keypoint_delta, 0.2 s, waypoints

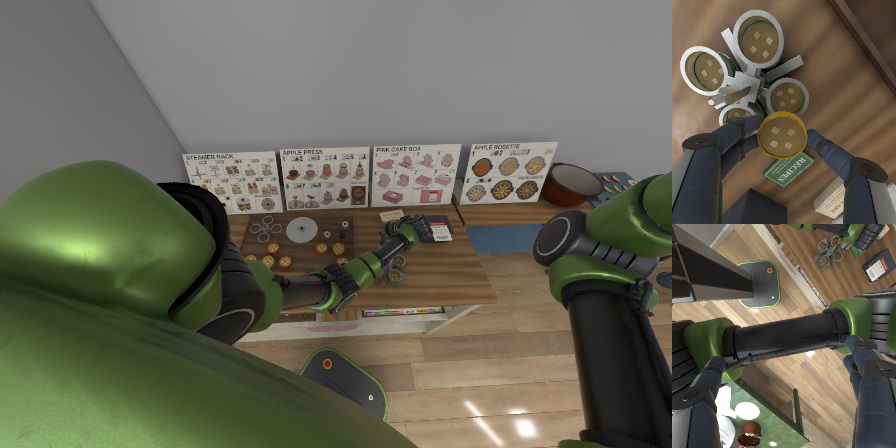R 300 206 17, 0 100 0, 54 0 84, 126, tips 0 -75 146, 12 74 147, -12 74 147. L 225 825 476, 0 100 0, -61 0 80, 44, tips 0 30 145, 12 -30 147, -12 -31 146. Base. Head 33 54. Camera 1706, 0 81 59, 100 0 0

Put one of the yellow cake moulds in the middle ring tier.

R500500500 L536500465510500486490499508t500487497i500511498m500510498 B500500500
